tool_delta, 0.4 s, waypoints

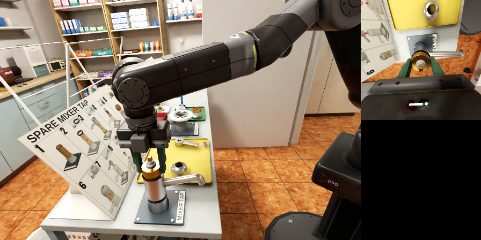R -97 303 357, 1 100 0, 99 -1 -12, 48. Camera 1308, -3 45 89, 100 8 0

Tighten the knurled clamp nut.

R500500500501500600492
